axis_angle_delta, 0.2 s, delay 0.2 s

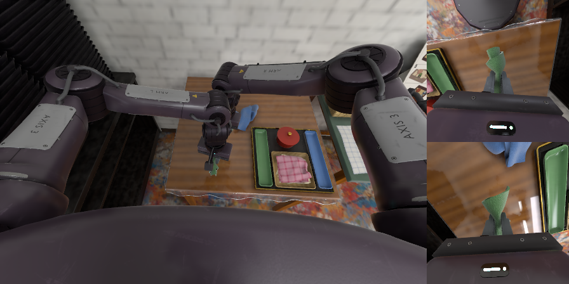R 522 -21 823, 0 0 -100, -25 -97 0, 13. L 392 13 823, 0 1 -100, 26 97 1, 12. Base. Head 3 60. Camera 124 4 1431, 50 3 -87, 5 -100 0

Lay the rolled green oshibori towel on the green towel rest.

right position: 1.6 -0.4 0.0; rotation: 0.00 0.01 1.00 11.5; gripper: 1.1
left position: 0.9 -2.6 0.0; rotation: -0.03 0.00 1.00 9.6; gripper: 1.0
base: 0.0 0.0 0.0
